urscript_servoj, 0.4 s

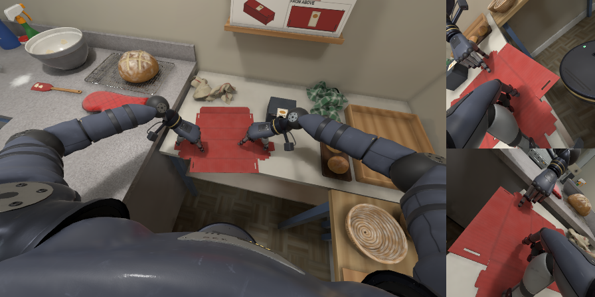R joints 63 27 -90 76 108 -45 -63, 512 -18 19, 0 10 -100, -6 99 10, 66, tips 16 -9 123, 15 101 125, 6 43 75, -10 40 66, -22 39 60. L joints 40 55 -62 96 -88 61 116, 444 233 19, 0 8 -100, 0 100 8, 68, tips 15 12 123, 15 -98 126, 6 -44 75, -10 -40 66, -22 -39 59. Torso joints 781. Base. Camera 114 15 636, 50 12 -86, 23 -97 0
servoj([1.0973, 0.4773, -1.5733, 1.3264, 1.8861, -0.7849, -1.1045]) # right
rq_move(79) # right
set_thumb([0.016, -0.009, 0.123]) # right
set_index([0.015, 0.101, 0.125]) # right
set_middle([0.006, 0.043, 0.075]) # right
set_ring([-0.010, 0.040, 0.066]) # right
set_little([-0.022, 0.039, 0.060]) # right
servoj([0.7067, 0.9673, -1.0842, 1.6750, -1.5421, 1.0710, 2.0256]) # left
rq_move(74) # left
set_thumb([0.015, 0.012, 0.123]) # left
set_index([0.015, -0.098, 0.126]) # left
set_middle([0.006, -0.044, 0.075]) # left
set_ring([-0.010, -0.040, 0.066]) # left
set_little([-0.022, -0.039, 0.059]) # left
set_torso([0.781])
set_base([0.000, 0.000, 0.0000])

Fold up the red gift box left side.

servoj([1.1207, 0.4877, -1.5709, 1.3616, 1.8753, -0.7908, -1.0610]) # right
rq_move(78) # right
set_thumb([0.017, -0.009, 0.123]) # right
set_index([0.016, 0.106, 0.123]) # right
set_middle([0.006, 0.044, 0.075]) # right
servoj([0.7093, 0.9645, -1.0923, 1.6720, -1.5601, 1.0761, 2.0326]) # left
rq_move(79) # left
set_index([0.016, -0.095, 0.126]) # left
set_middle([0.006, -0.043, 0.075]) # left
set_little([-0.021, -0.039, 0.059]) # left
set_base([0.000, 0.000, 0.0001])
